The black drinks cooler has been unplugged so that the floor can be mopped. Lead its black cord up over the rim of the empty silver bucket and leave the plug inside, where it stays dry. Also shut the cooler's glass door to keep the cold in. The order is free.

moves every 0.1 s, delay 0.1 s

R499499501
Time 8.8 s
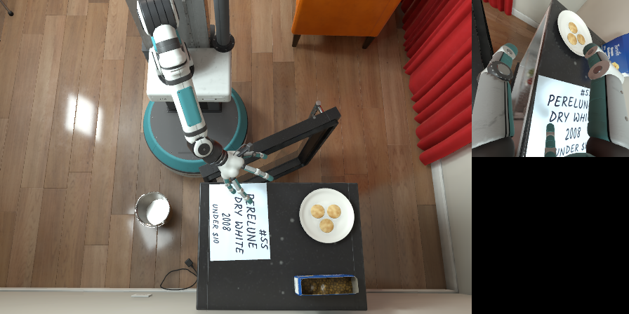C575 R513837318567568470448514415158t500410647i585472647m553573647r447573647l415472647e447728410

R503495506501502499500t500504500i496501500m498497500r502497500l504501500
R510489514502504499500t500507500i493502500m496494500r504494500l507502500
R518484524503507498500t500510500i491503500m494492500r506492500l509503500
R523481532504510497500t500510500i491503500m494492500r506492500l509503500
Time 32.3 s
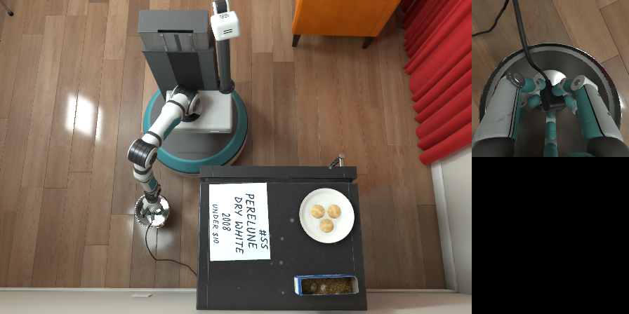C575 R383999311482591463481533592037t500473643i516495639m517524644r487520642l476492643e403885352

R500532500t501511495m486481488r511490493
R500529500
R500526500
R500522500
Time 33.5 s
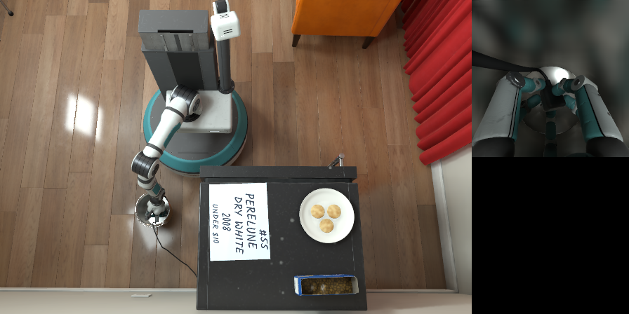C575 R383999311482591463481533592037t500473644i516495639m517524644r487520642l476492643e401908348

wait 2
Rt500505498i493502496m492490495r506495497l508504496
Rt500500499i499500500m500499500r500499500l501500500
Rt500499500i501500500m500501500r500501500l500499500
Rl499500500
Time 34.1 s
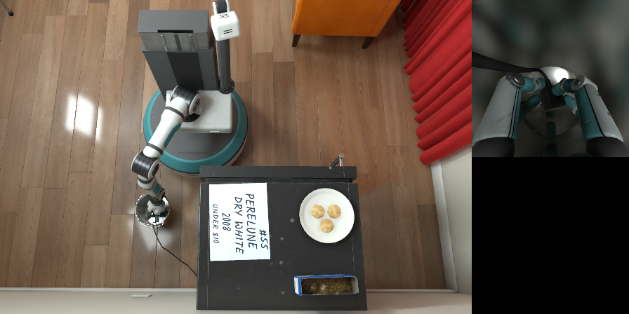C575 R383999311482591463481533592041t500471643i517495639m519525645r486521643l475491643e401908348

Rt500499500i501500500m500500499r500500499
Ri502499500r500500499l499500499
Rt500494501i506498501m502502499r498503499l495498500
Rt500487502i519493505m506507500r492510501l487496502
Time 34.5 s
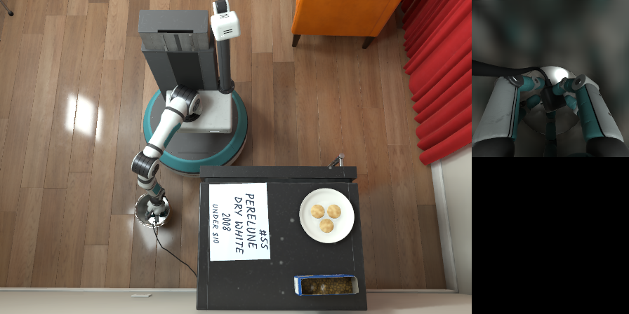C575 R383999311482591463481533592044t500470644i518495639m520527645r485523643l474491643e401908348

Rt500484503i525491506m508510501r489514503l485495503
Rt500485502i518494505m507510501r489514503l489497503
Rt500490501m505508501r495506502l494498502
Rt500494501i502499501m502504501r499501501
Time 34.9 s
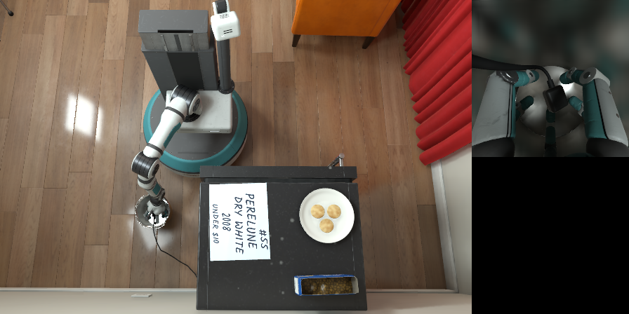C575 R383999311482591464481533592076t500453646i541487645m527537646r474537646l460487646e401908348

R500493500t500492500i505498501m502503500r498502500l494498500
R500481500i505498501m501500500l494498500
R500469499m500499500r498503500
R500463499t500498500m500499500
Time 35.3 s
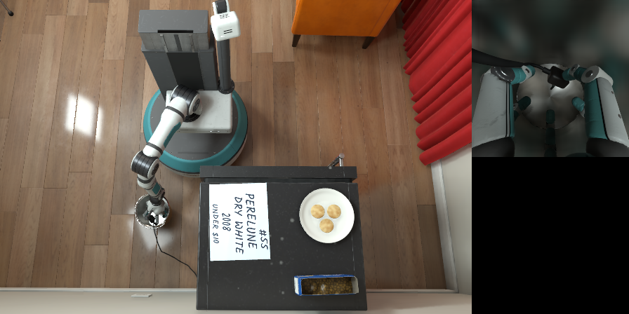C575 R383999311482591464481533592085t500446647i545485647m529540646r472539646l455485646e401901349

R499462500t500501500
R500462500
R500461500t500503500
R500461500t500503500
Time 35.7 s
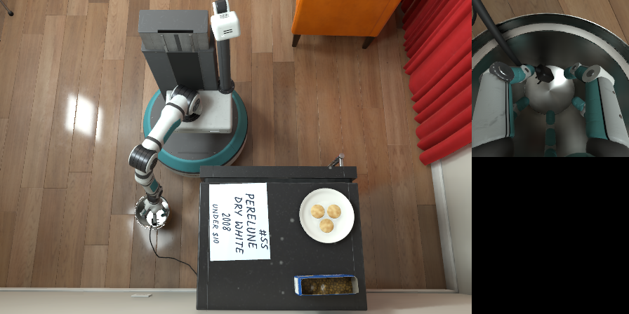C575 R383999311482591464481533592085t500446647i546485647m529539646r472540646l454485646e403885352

R500460500t500497500i506498500m503505500r496505500l494498500
R500458500t500494500i509497500m505508500r494508500l491497500
R500454502499500501500t500491500i511496500m506510500r493509500l489497500
R502450504496500502500m505507500
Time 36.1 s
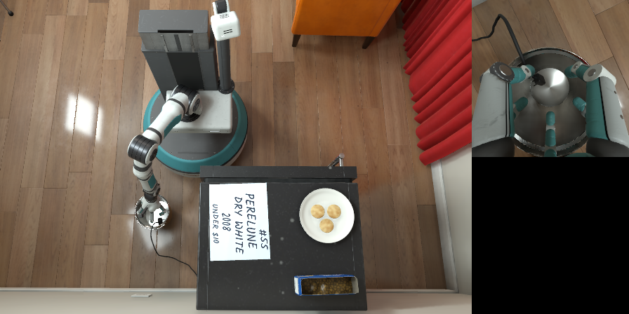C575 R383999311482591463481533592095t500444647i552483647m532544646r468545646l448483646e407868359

R504449508492500503500
R506452513488500506500
R507458516486500507500i501500500
R508464516485500508500
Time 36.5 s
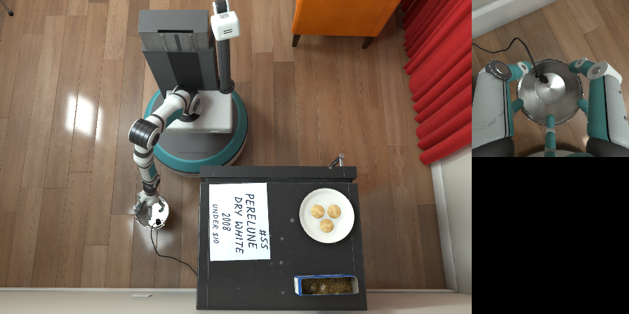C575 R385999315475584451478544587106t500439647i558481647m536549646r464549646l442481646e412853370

R507471515485500507500
R506476513487500506500
R505481510490500505500
R504485508492500504500
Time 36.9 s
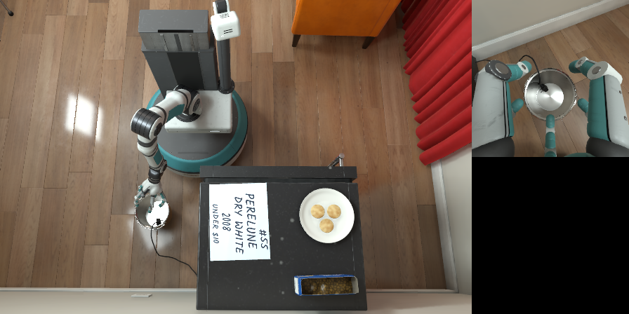C575 R387992321468570436473558577106t500439647i558481647m536550646r464549646l442481646e415848375

R502490505494500503500
R501495502
hold
hold
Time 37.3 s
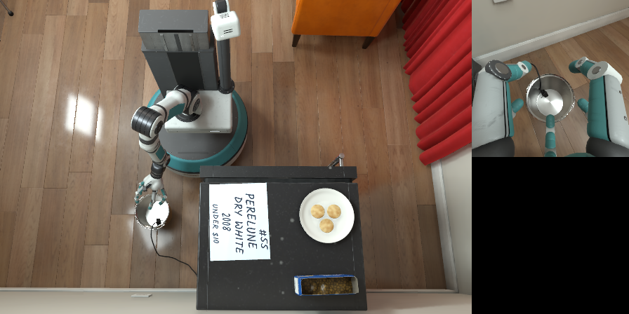C575 R388989322466564431471562573106t500439647i558481647m536550646r464549646l442481646e415847375

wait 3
R500500500
hold
R500500500
hold
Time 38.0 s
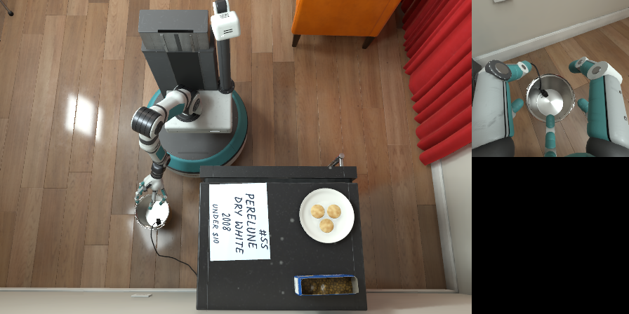C575 R388989322466564431471562573106t500439647i558481647m536550646r464549646l442481646e415848375

hold
hold
hold
hold
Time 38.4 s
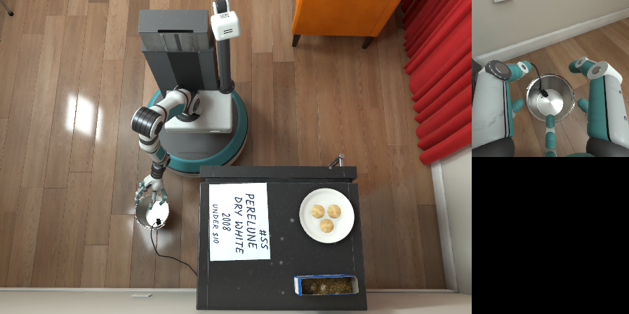C575 R388989322466564431471562573106t500439647i558481647m536550646r464549646l442481646e415848375

hold
